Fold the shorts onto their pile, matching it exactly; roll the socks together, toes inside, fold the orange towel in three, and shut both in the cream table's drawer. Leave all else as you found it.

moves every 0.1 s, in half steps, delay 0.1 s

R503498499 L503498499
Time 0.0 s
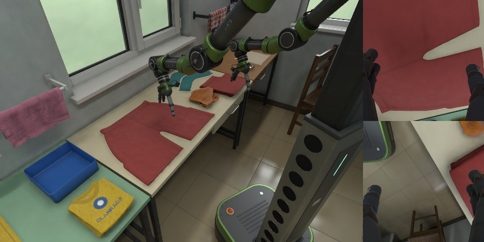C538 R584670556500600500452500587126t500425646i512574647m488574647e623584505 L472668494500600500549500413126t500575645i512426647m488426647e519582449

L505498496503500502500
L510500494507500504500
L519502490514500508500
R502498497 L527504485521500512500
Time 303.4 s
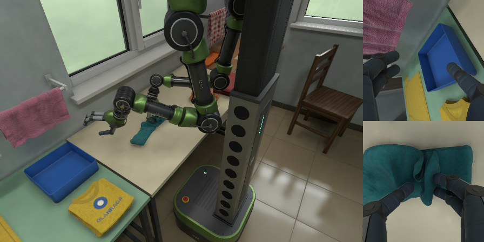C538 R451699507504600507554492584029t500476645i512523647m488523646e544641520 L399651430410544506544589514071t500544646i512456647m488457647e522639430

R496494491485500510500t500496500i500505500m500504500
R496494491485500510500t500496500i500506500m500505500
R496492491485500510500t500496500i500506500
R497492494488500509500t500496500i500505500m500504500
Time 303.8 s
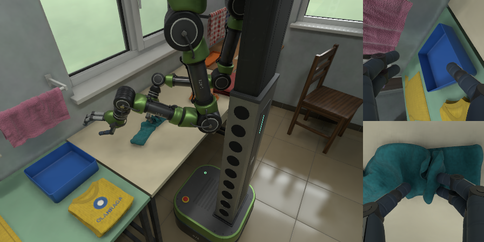C538 R450698505497600496554505584040t500471645i512529647m488528646e547642520 L399651430410544506544589514071t500544646i512456647m488457647e522639430

R499490495489500507500i500504500
R501486498i500501500
R503482499i500499500
R502478501i500498500
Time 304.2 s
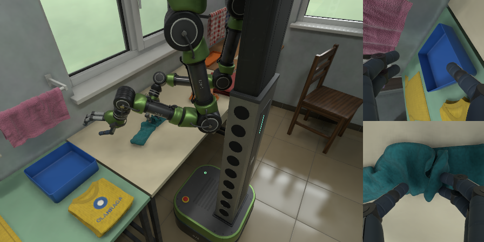C538 R449696505494599491553511584046t500469645i512532647m488530646e548642520 L399651430410544506544589514071t500544646i512456647m488457647e522639430

R502478501i500499500m500501500
R502480501
R503484499
R503490499
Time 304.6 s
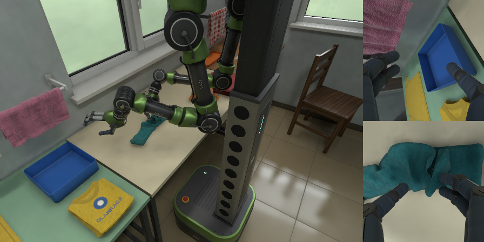C538 R449693505494599491554511584046t500468645i512531647m488531646e548642520 L399651430410544506544589514071t500544646i512456647m488457647e522639430

hold
hold
hold
R506496506
R511492513t500501500i500499500
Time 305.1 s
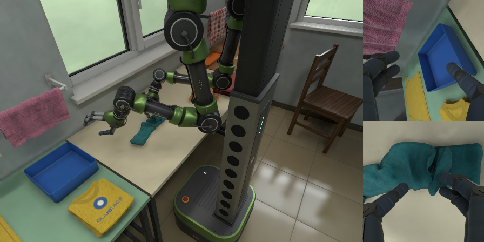C538 R449692505494599491553510584046t500468645i512531647m488531646e548642520 L399651430410544506544589514071t500544646i512456647m488457647e522639430

R518488522503498499500m500499500
R522488526t500501500m500500501
R525490533504498498500t500504499i500497499m500497499
R527494537505498496500t500502500i500497500m500497500
